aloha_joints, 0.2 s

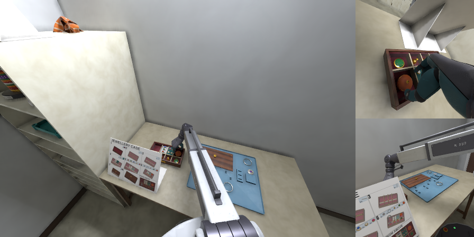R joints 6 76 184 29 -88 -114, 654 13 71, 3 -11 -99, -24 96 -11, 32, tips 15 13 122, 16 82 123, 6 37 87, -8 31 78, -18 32 70. Torso joints 703. Base. Camera 38 152 934, 76 -17 -63, -22 -98 0
[0.108, 1.326, 0.184, 0.499, -1.534, -1.998, 0.34, 0.015, 0.013, 0.122, 0.016, 0.082, 0.123, 0.006, 0.037, 0.087, -0.008, 0.031, 0.078, -0.018, 0.032, 0.070, 0.703, 0.000, 0.000, 0.000]

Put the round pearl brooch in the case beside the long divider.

[0.108, 1.331, 0.183, 0.499, -1.540, -1.995, 0.34, 0.015, 0.012, 0.122, 0.015, 0.082, 0.123, 0.006, 0.037, 0.087, -0.008, 0.031, 0.078, -0.018, 0.032, 0.071, 0.703, 0.000, 0.000, 0.000]
